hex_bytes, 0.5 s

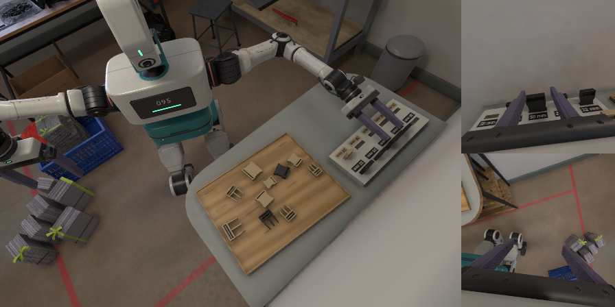R -589 601 289, 0 100 0, -97 0 -23, 128. L 472 733 473, 63 23 -75, -77 1 -64, 65. Base. Camera 833, -9 87 49, 99 11 0

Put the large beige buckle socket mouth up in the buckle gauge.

8008008008008008000007E5C5B6B47FF3987F295E800800800
